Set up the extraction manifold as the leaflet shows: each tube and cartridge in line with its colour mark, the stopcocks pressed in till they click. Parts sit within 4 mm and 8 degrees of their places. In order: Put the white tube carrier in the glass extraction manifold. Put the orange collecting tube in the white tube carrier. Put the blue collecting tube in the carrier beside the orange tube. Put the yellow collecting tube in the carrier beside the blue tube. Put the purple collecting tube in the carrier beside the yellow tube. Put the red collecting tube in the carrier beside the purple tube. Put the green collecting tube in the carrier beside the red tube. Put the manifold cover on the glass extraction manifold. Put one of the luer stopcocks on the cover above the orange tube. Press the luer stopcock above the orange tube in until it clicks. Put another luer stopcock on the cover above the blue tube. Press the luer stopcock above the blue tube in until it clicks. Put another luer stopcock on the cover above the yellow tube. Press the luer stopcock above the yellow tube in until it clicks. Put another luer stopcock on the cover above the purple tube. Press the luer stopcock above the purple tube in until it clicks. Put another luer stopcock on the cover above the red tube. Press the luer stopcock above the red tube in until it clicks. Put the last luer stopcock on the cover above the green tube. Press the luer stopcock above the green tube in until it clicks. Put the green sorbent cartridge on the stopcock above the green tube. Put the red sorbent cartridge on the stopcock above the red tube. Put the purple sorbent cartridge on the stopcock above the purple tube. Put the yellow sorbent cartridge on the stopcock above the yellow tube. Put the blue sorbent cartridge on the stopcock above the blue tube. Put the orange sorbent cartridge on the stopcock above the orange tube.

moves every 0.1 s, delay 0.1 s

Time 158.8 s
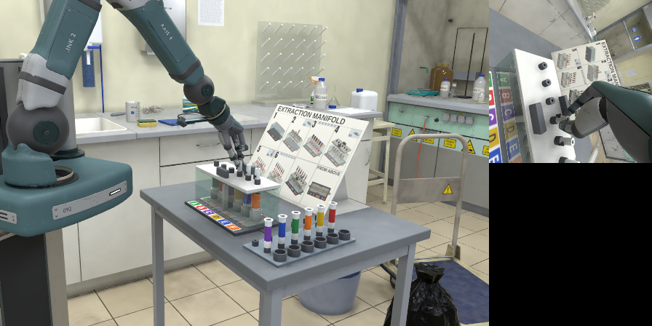C514 R502576556532594485545499589003t516533624i516556626m507544566e427464497

Rt500495500i499505500
Rt500493500i499509499m500499503
Rt500497500m500498504
Rt499500500i500504500m500498504
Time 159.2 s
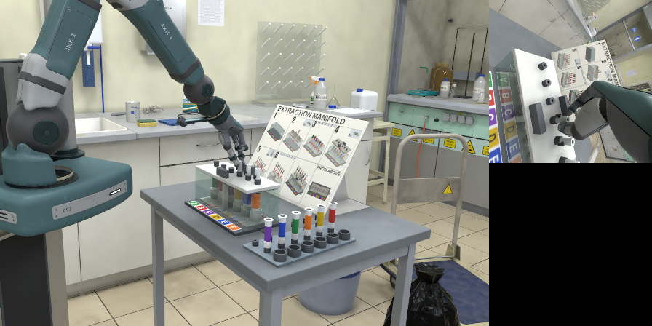C514 R502576556532594485545499589009t516528624i515561626m507544567e427464497

R499501500t500502500m500499503
R497502499499499500500m500500502
R495503499498497500500
R494503499497497500500m500501502
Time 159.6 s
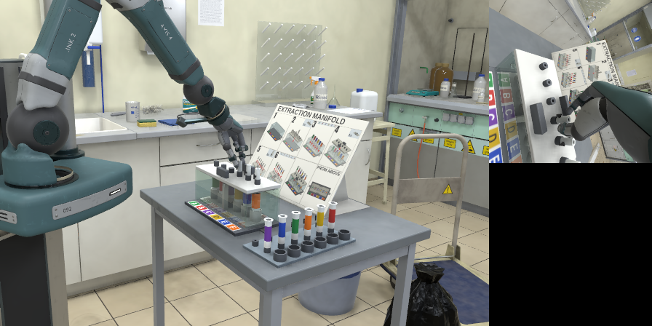C514 R501577556532594485544499590011t515528624i515566626m507542571e427464497

R493503499497497500500
R494502499497497501500
R494500499m500501501
R494500498498498500500
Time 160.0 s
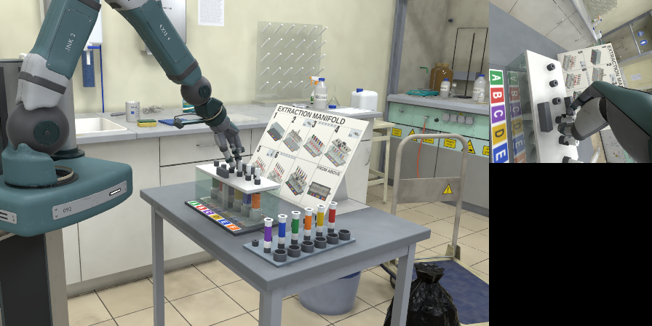C514 R499578556532593483540503592011t515528624i516565626m507543573e426464497

R494500496498498500500
R495499496498498500500m499500501
R496499496498499500500
R497500495498499500500
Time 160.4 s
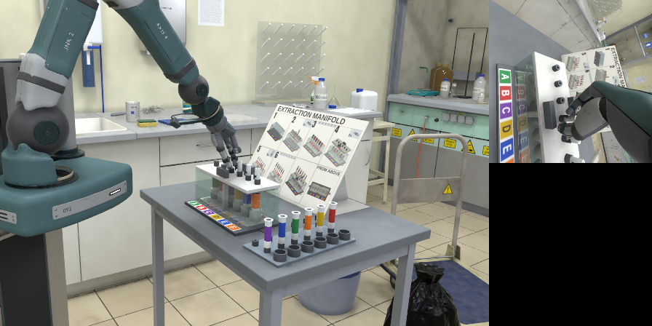C514 R497578554532593481538506592011t515528624i516565626m507543574e425463496

R498500494498499501500
R499500494
R500500495499500500500
hold
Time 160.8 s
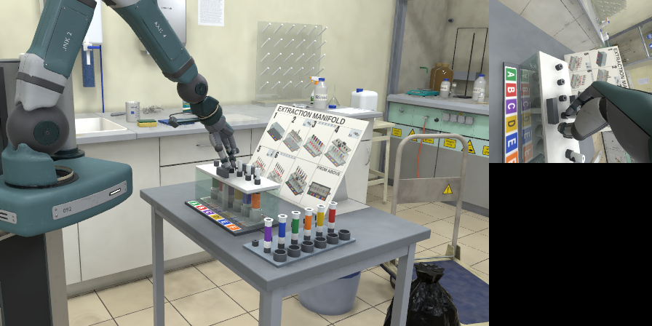C514 R496578552532592479536508593011t515528624i516565626m506543574e424462495

hold
hold
R500499499
hold
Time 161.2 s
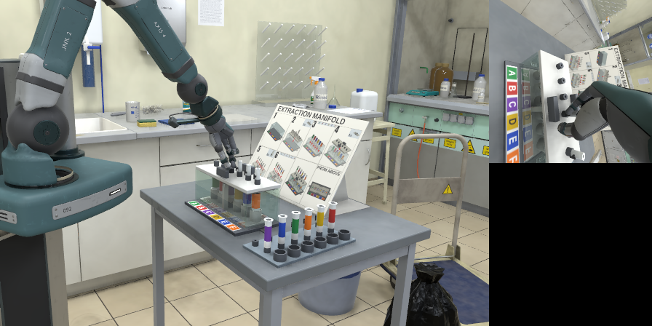C514 R496578551532592479536508593011t515528624i516565626m506543574e424462495

R500499499
hold
hold
R500498501
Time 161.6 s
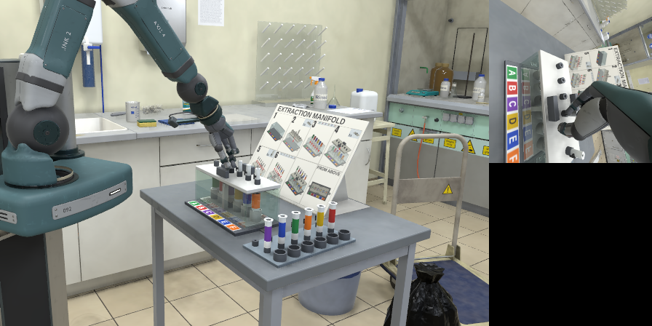C514 R496577551532592479536508593011t515528624i516565626m506543574e424462495

R500496502
R499492502
R499488501501501499500
R502487500503502499500
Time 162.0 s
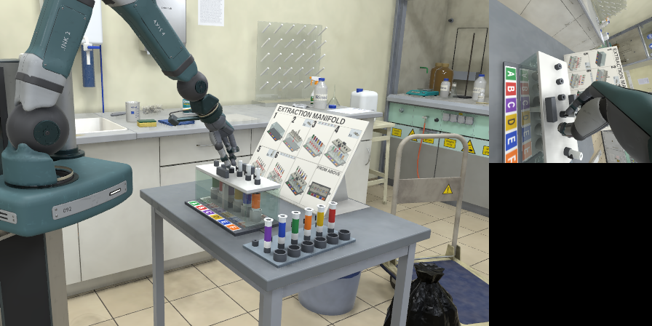C514 R496576552532592479536508593011t515528624i516565626m506543574e423462494

R505490499504504498500
R509495498505505498500
R510499498504504498500
R507502498502503499500
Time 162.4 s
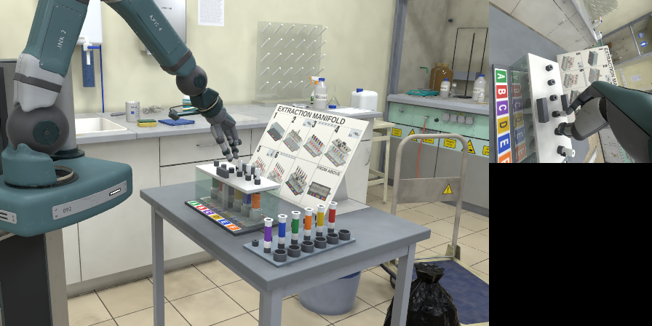C514 R498572552533593483541502591011t515528624i516565626m506543574e421461492

R503503499
R501504500
R500505500
hold
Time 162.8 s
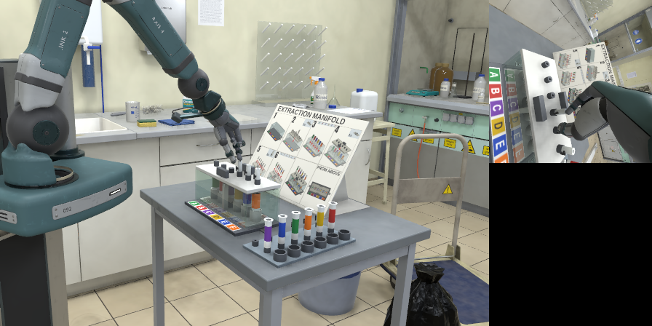C514 R500573551534593484543500590011t515528624i516565626m506543574e422462493

R499502500500500500500
hold
hold
R495497501500499500500
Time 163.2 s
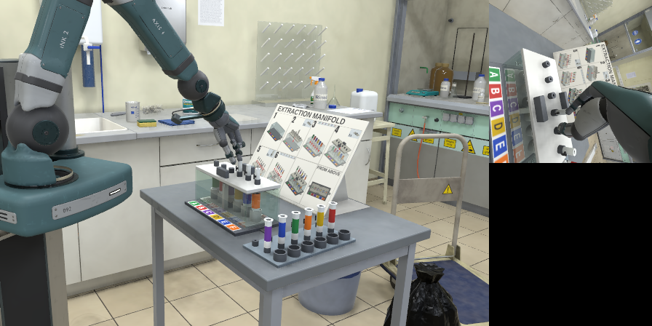C514 R500573552534593484543500590011t515528624i515565626m506543574e423462493

R491495503500498500500
R491500505500498500500i499500499
R493509504500498500500
R496515502
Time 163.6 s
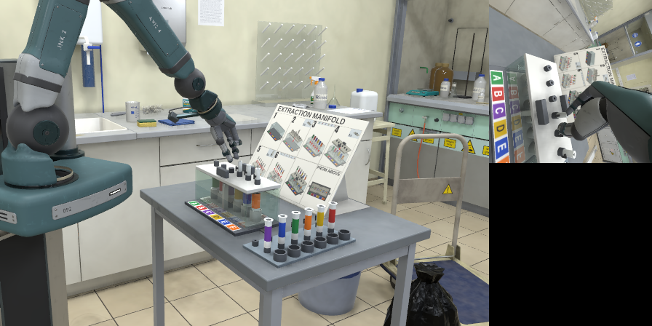C514 R497572553534593485541500591011t515528624i515565626m506543574e421461493

R498515500i500501500
R498509498
R498503497
R499500496
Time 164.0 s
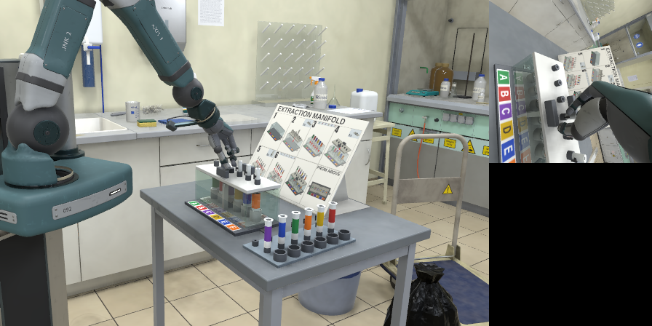C514 R496578553534593485540500591011t515528624i515565625m506543574e424462495

R500500496500501500500
hold
hold
hold
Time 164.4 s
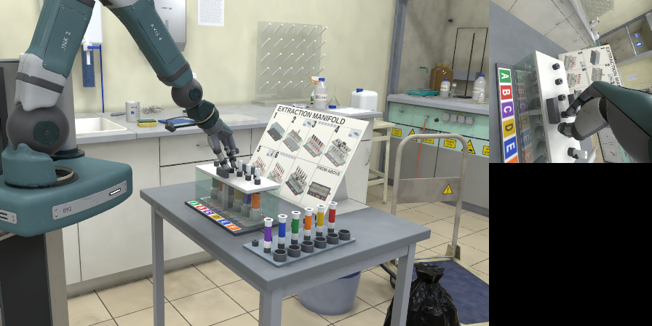C514 R496578552534593485541500591011t515528624i515565625m506543574e423462495

R500500498
R500500497
hold
hold
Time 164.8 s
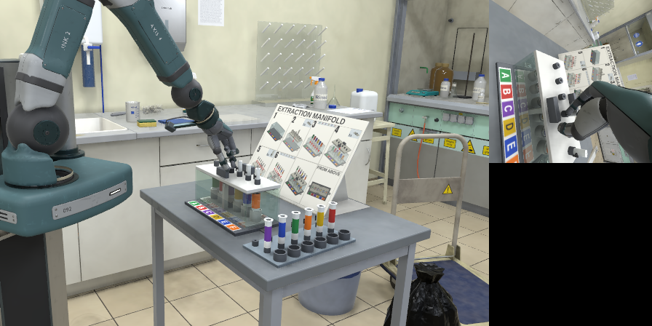C514 R495578551534593485541500591011t515528624i515565625m506543574e423462494

hold
R499499501
R499496502
R499491502
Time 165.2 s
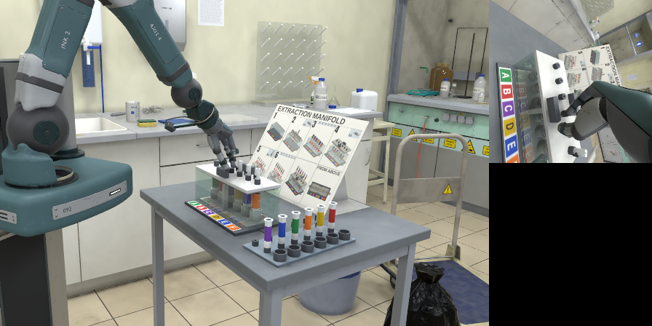C514 R495578551534593485541500591011t515528624i515565625m506543574e423462494

R500487502
R502487501
R506489500
R509494499500501500500
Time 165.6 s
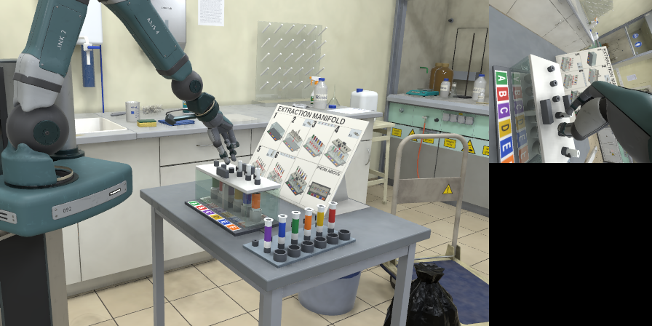C514 R496573552534593485541500591011t515528624i515565625m506543574e421461492

R511498499500502500500
R507502499
R503503500
R500504500
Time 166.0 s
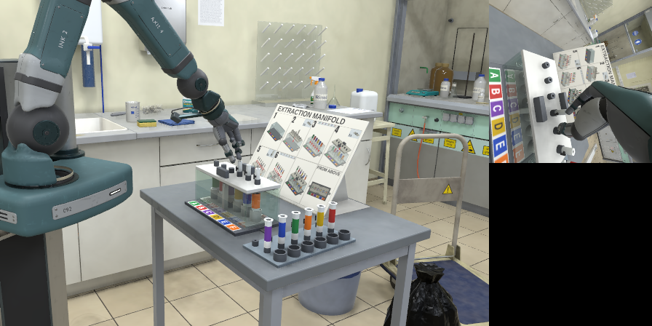C514 R499572551534593484543500590011t515528624i515565625m506543574e422461493

R500505500
hold
hold
Ri500501501
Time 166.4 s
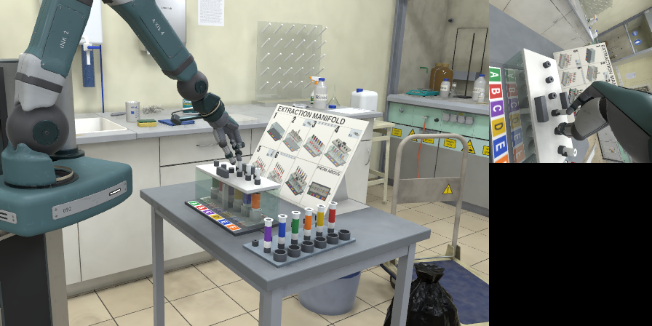C514 R499574552534593484543500590011t515528624i515565625m506543574e423462493

hold
hold
R500505499
R500508499
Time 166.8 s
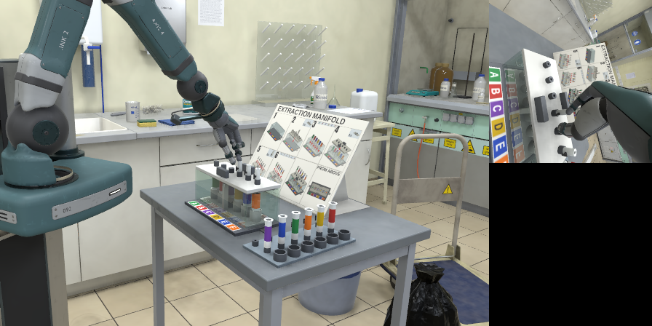C514 R499573552534593484543499590011t515528624i515564625m506543574e423462493

R499511499i500502501
R499513499
R500514498i500503501
hold
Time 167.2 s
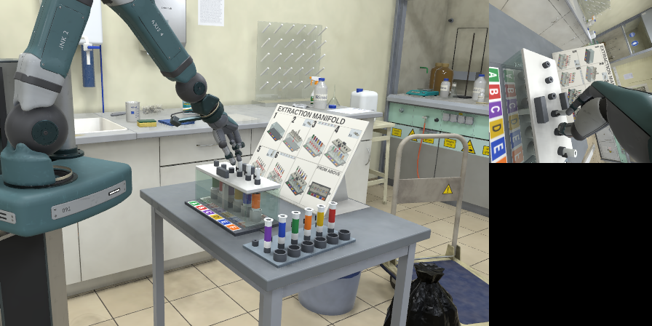C514 R499574552536592486543497590010t515528624i515563625m506543574e423462494

Ri500505501
hold
R499512498t500494500i500512501
R499507498t500493500i500514501
R499502498i500516501
R500496499i500515502
